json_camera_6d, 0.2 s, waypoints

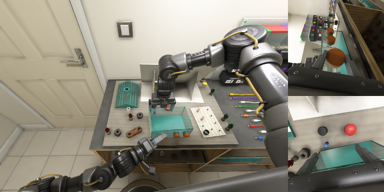R 96 77 694, 0 66 75, 100 -5 4, 110. L 86 205 587, 79 -29 54, -26 64 73, 52. Base. Head -9 49. Camera 1465, 0 -66 -75
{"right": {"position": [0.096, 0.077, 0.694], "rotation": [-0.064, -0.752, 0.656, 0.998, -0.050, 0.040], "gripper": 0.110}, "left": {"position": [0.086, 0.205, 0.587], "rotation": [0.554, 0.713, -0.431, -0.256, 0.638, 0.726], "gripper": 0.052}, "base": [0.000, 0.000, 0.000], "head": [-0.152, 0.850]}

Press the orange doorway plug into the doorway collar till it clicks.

{"right": {"position": [0.096, 0.080, 0.693], "rotation": [-0.065, -0.748, 0.661, 0.998, -0.051, 0.041], "gripper": 0.110}, "left": {"position": [0.083, 0.187, 0.603], "rotation": [0.566, 0.708, -0.422, -0.258, 0.639, 0.725], "gripper": 0.042}, "base": [0.000, 0.000, 0.000], "head": [-0.153, 0.850]}
